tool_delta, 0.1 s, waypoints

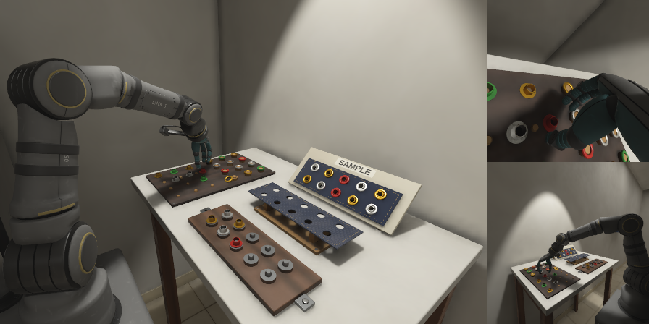R -132 325 794, 0 100 0, 25 0 97, 43, tips 13 11 105, 18 67 105, 3 67 105. Base. Camera 359, 0 38 93, 100 0 0

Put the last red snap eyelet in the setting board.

R500500504499501500492t500507500i500494500m500495500 B500500500
